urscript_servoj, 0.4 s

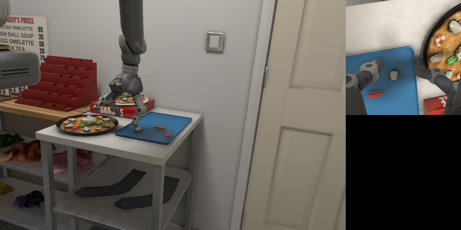R joints 56 47 38 121 -54 35 -77, 477 -142 75, 1 11 -99, 12 99 11, 58, tips 0 -51 175, 30 122 160, 0 31 160, -30 124 157. Torso joints 861. Base. Camera -378 -673 379, 90 35 -27, 38 -92 6
servoj([0.9743, 0.8163, 0.6669, 2.1050, -0.9497, 0.6104, -1.3433])
rq_move(157)
set_thumb([0.000, -0.051, 0.175])
set_index([0.030, 0.122, 0.160])
set_middle([0.000, 0.031, 0.160])
set_ring([-0.030, 0.124, 0.157])
set_torso([0.861])
set_base([0.000, 0.000, 0.0000])

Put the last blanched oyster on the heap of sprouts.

servoj([0.9279, 0.9531, 0.6356, 1.8941, -0.9117, 0.6565, -1.3352])
rq_move(188)
set_thumb([0.000, -0.033, 0.161])
set_index([0.030, 0.125, 0.157])
set_middle([0.000, 0.029, 0.160])
set_base([0.000, 0.000, -0.0006])
